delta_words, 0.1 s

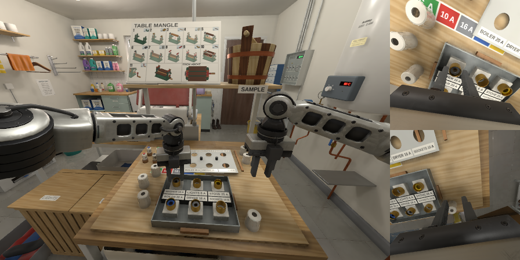R 203 280 317, 0 100 0, 100 0 -5, 32. L -71 354 373, 0 100 0, 99 0 13, 32. Base. Head -11 23. Camera 425, 0 40 92, 100 0 0

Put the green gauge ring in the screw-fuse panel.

L left 2 up 4 near 1
